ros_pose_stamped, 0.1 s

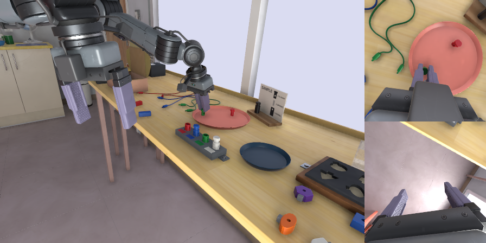R 386 39 164, 2 12 -99, 82 56 8, 94. L 174 449 38, -4 32 -95, 99 10 0, 14. Base. Camera 752 -43 312, -75 52 -41, 56 83 1
right_pose: {position: {x: 0.3858, y: 0.0391, z: 0.1638}, orientation: {x: -0.463, y: -0.884, z: -0.058, w: 0.019}}
right_gripper: {position: 0.0940}
left_pose: {position: {x: 0.1739, y: 0.4494, z: 0.0380}, orientation: {x: -0.660, y: -0.733, z: -0.110, w: 0.123}}
left_gripper: {position: 0.0142}
base: {forward: 0.0000, left: 0.0000, turn_left: 0.000}

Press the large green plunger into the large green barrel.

right_pose: {position: {x: 0.3856, y: 0.0391, z: 0.1638}, orientation: {x: -0.463, y: -0.884, z: -0.058, w: 0.019}}
left_pose: {position: {x: 0.1746, y: 0.4487, z: 0.0440}, orientation: {x: -0.663, y: -0.730, z: -0.111, w: 0.123}}
left_gripper: {position: 0.0000}
base: {forward: -0.0001, left: 0.0001, turn_left: 0.000}
